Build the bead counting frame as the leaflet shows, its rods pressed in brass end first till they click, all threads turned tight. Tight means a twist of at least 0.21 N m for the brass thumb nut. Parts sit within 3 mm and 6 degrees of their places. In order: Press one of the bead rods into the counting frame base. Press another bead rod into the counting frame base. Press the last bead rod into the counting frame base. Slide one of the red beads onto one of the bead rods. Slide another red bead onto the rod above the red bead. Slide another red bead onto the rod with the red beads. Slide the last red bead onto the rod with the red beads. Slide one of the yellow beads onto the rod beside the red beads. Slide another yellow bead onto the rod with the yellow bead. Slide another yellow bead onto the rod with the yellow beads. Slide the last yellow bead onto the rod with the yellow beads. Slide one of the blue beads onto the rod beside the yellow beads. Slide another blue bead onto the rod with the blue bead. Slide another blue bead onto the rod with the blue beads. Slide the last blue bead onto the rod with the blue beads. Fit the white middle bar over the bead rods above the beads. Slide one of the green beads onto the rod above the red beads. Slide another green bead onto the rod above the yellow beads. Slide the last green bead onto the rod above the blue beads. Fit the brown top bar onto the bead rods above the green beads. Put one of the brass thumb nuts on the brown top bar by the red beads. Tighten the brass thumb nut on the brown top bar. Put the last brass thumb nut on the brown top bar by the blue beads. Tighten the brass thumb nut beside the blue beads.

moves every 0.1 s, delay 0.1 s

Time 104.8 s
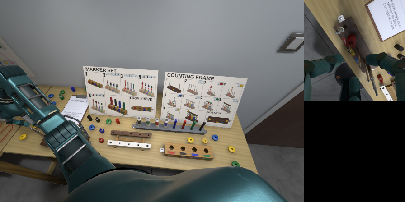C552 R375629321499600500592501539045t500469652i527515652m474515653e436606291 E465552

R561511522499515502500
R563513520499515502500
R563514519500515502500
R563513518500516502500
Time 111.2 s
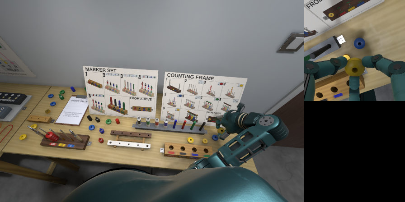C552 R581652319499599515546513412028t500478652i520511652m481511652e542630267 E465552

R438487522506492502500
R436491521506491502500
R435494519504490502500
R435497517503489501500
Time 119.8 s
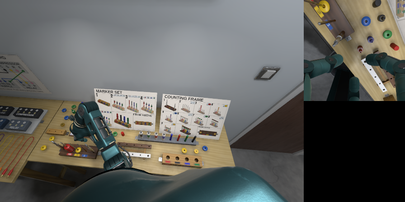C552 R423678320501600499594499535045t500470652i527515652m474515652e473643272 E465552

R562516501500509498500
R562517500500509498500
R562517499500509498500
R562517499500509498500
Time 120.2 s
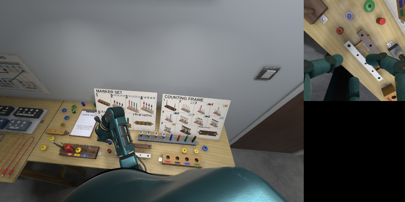C552 R450686319502600499598498522045t500470652i527515652m474515652e485648263 E465552

R562516499501509498500
R562515498501510497500
R562515498500510497500
R563515499500509497500
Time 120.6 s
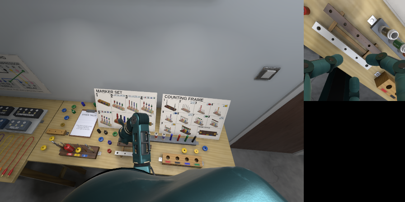C552 R477692319504600499600496507045t500470652i527515652m474515652e493650256 E465552

R563515498501509497500
R563515496501510497500
R562516494501510496500
R562516494502510496500
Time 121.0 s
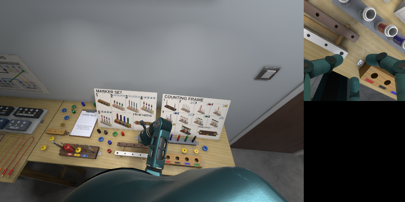C552 R501698317506600499600494495045t500470652i527515652m474515652e496651254 E465552

R562511498501509497500
R562505503499506498500
R556499510498503499500
R547497512497501500500
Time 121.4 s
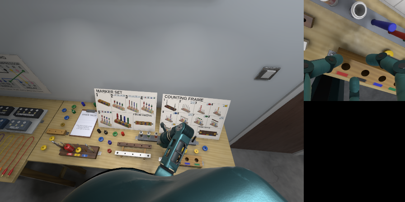C552 R528703316509600499598491482045t500470652i527515652m474515652e504649258 E465552

R532503510497500501500
R519511507
R509514503499499500500
R503512500
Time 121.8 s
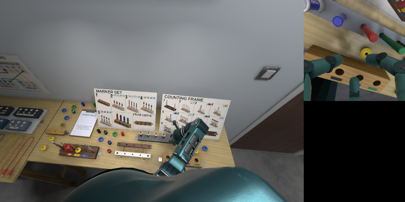C552 R543706320507600495598492482045t500470652i527515652m474515652e515643268 E465552

R500507499
hold
hold
hold
R499492501
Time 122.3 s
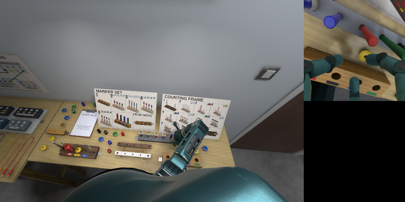C552 R544708320508600495598492482045t500470652i527515652m474515652e515643268 E465552

R499484502
R500478504502501498500
R502478505504501497500
R502487501505495494500
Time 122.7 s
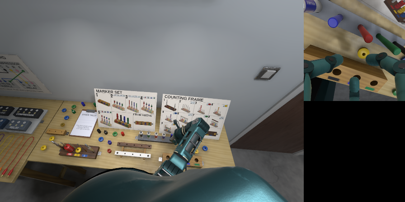C552 R544702321509600496598490482045t500470652i527515652m474515652e515644268 E465552

R503498496507488491500
R502509492507482490500
R503516490506479489500
R505515491505475488500
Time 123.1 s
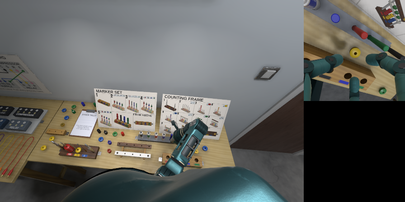C552 R545701320520598508598480496045t500470652i527515652m474515652e510647263 E465552

R509511493505471488500
R511506495503469490500
R512502496501468491500
R512499499499467492500
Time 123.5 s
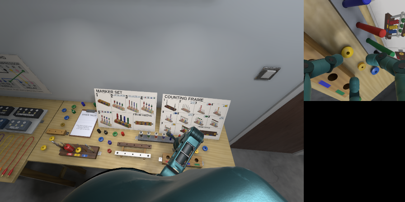C552 R549705317529592525587464533045t500470652i527515652m474515652e506649257 E465552

R511498501498467492500
R509498501497467493500
R507499500496468494500
R505498500495468495500
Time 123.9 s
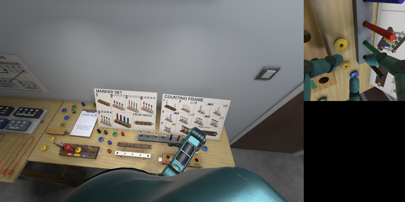C552 R554705317522590537552456574045t500470652i527515652m474515652e508648258 E465552

R505497500494467496500
R505495501493467497500
R504493501492468497500
R504492501492468497500
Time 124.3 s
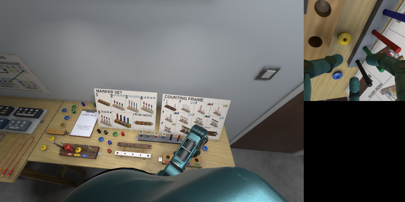C552 R556704317510592538513461591045t500470652i527515652m474515652e510647261 E465552

R504493501493467497500
R504493501494467497500
R505493501494468497500
R506493501494468496500
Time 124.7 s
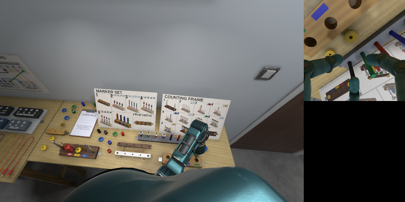C552 R557700317496596528461472588045t500470652i527515652m474515652e512646265 E465552

R506494501494467496500
R506495502495467497500
R506495502495467497500
R506495502495467497500
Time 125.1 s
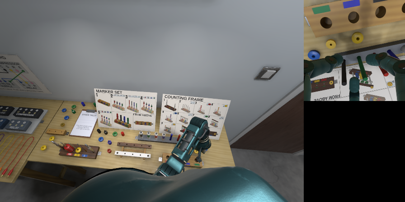C552 R560698318490598518426481565045t500470652i527515652m474515652e513645266 E465552

R505494502495468497500
R504496501495470497500
R504500501495473498500
R504509501496478498500
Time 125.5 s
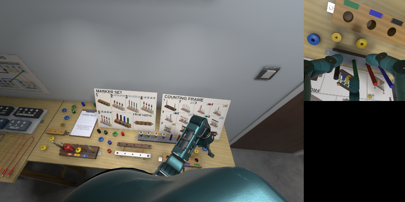C552 R562696318489599504403488519045t500470652i527515652m474515652e513645267 E465552

R504516502498485498500
R501518501499492499500
R500515500
R499508499
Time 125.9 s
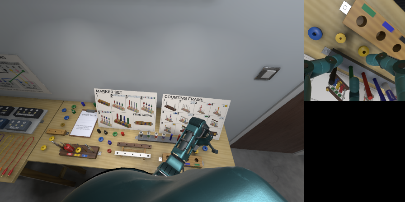C552 R564701318490600498400490501045t500470652i527515652m474515652e512645267 E465552

hold
R500500500
hold
Rt500500501
Rt500510502i497499502m502499502
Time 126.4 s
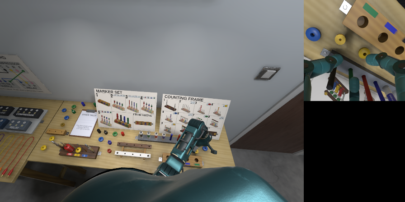C552 R563704318491600498400491501045t500470652i527515652m474515652e512645266 E465552

Rt500530501i495497507m503498506
Rt500549492i491495509m506496508
Rt500552482i494497507m511494506
Rt500536483i493496502m509495503
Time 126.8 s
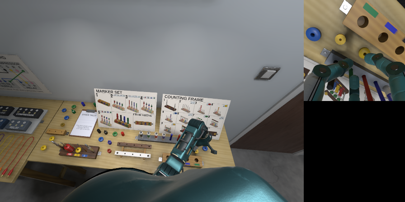C552 R563704318491600498400491501025t500508651i523513661m476514660e512645266 E465552

hold
Rt500507494i495497500m504498500
Rt500503497
R500501500
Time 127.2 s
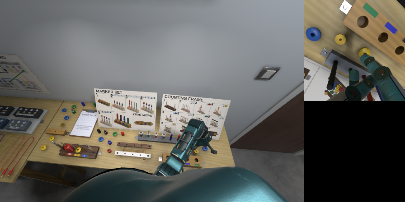C552 R563704318491600498400491501032t500534636i518510662m483510662e512645266 E465552

R500508499500500501500
R500517499501500502500
R499526499501500502500
R497531499
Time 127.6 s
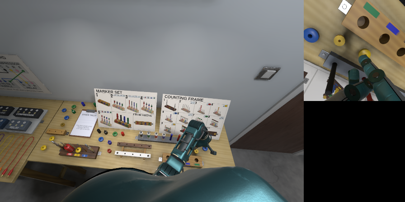C552 R563707318489599499401489501030t500535635i515509662m485509662e513645266 E465552

R496530500
R496527500500500500500
R498520500
R498513500
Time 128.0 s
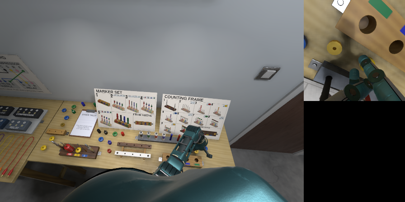C552 R562720318488599499401488501030t500535635i515509662m485509662e513644268 E465552

R495506500
R490502501
R485500502501501500500
R481500503
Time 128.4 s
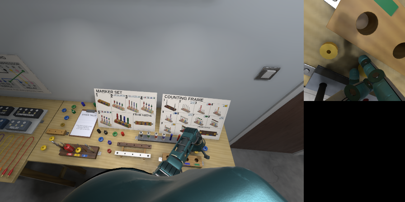C552 R559724318488599499401488501030t500535635i515509662m485509662e512644268 E465552

R479500503500501500500
R480500504
R480500503
R480500502501499500500
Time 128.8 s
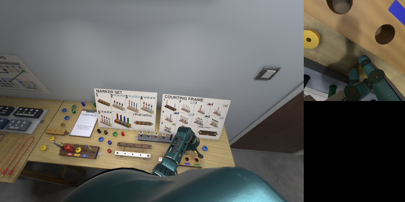C552 R551724320488599500401488502030t500535635i515509662m485509662e508646266 E465552

R480500503501498500500
R479500502500498501500
R479500503500497501500
R480500503501496500500
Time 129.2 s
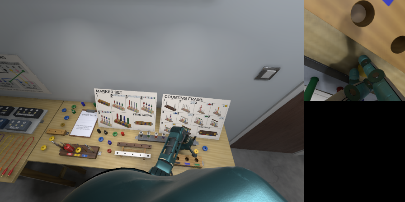C552 R542724321488599500401488500030t500535635i515509662m485509662e504648263 E465552

R481500502501494500500
R483500501500493500500
R485500501500493501500
R488500501501493501500
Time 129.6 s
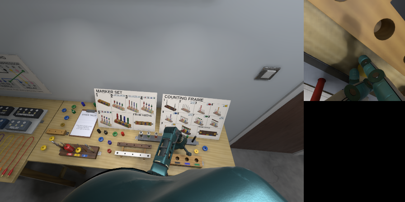C552 R534724322488599500401488492030t500535635i515509662m485509662e500649260 E465552

R490500501501493500500
R491500500500493500500
R492500500500493500500
R493500501500493500500
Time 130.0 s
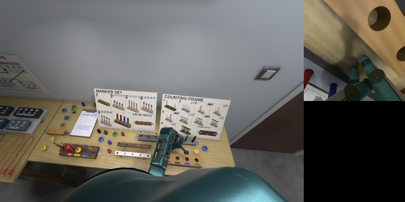C552 R529724322488599499403488481030t500535635i515509662m485509662e498650258 E465552

R494500501501493500500
R494500500501493500500
R494500500500493501500
R495500500500493501500
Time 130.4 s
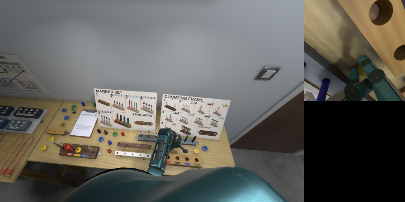C552 R527724322488599498405488471030t500535635i515509662m485509662e497650256 E465552

R496500501500493500500
R496500500500493500500
R496500500500493500500
R496500500501493500500
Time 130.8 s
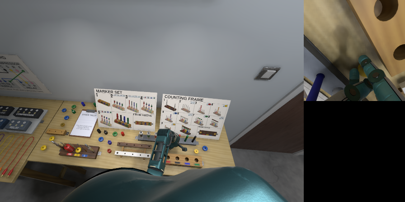C552 R525724322488599497409488461030t500535635i515509662m485509662e497650255 E465552

R496500500500493500500
R497500500500494500500
R497500501500495500500
R497500500500495500500
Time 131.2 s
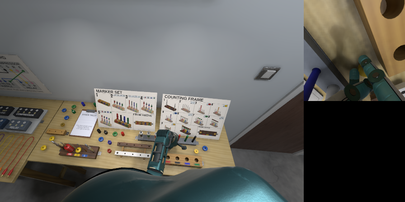C552 R523724322489599496413488452030t500535635i515509662m485509662e496651254 E465552

R498500500500495500500
R498500500500496500500
R498499500501496500500
R498499500501496501500
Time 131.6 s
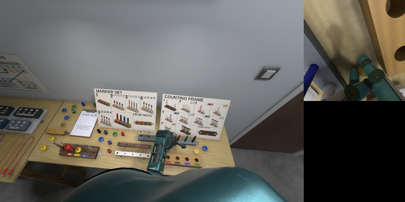C552 R522724322489599495417488445030t500535635i515509662m485509662e496651253 E465552

R498500500500496501500
R498501500500496500500
R498501500500496500500
R498500500500496500500
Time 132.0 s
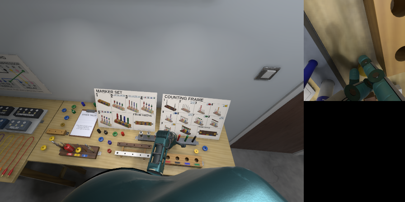C552 R521724322489599495421488440030t500535635i515509662m485509662e496651253 E465552

R499500500500496500500
R498500500500496500500
R498500499500496500500
R498500500500496500500
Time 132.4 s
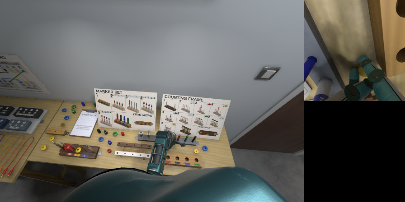C552 R520724323489599494425488435030t500535635i515509662m485509662e496651252 E465552

R499500500500496500500
R499500500500497500500
R498500500500497500500
R498500500500497500500
